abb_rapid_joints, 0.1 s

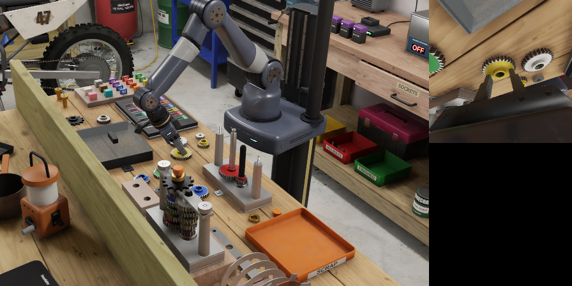R joints 4 50 81 11 78 16, 449 14 29, -46 21 -86, -42 -91 0, 39. Torso joints 514. Base. Camera 1458 1287 959, -59 -65 -49, -75 66 3
MoveAbsJ [4.0,50.0,81.4,10.6,77.6,15.7], vmax, fine, tool0;
g_MoveTo 38.7;
Set_torso [514.4];
Set_base [0.0,0.0,0.0];

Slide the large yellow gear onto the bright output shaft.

MoveAbsJ [4.0,49.7,81.8,10.5,77.0,15.7], vmax, fine, tool0;
Set_base [-0.1,0.2,0.0];
